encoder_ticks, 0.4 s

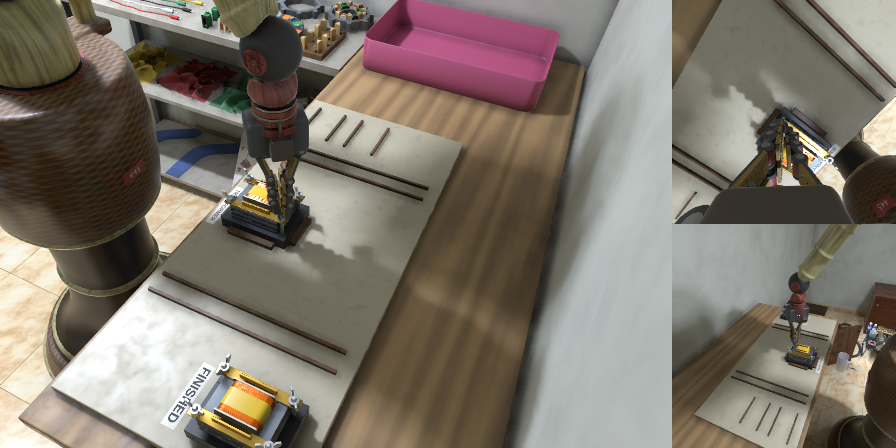R joints 2 15 39 94 0 32 47, 558 -20 103, 1 0 -100, -76 -66 0, 2. Torso joints 264. Base. Camera 875 -547 692, -26 64 -72, 91 41 4
2074,2222,2487,3114,2050,2411,2579,2,264,0,0,2048

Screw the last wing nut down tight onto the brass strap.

2072,2227,2484,3109,2053,2412,3053,0,264,0,0,2048
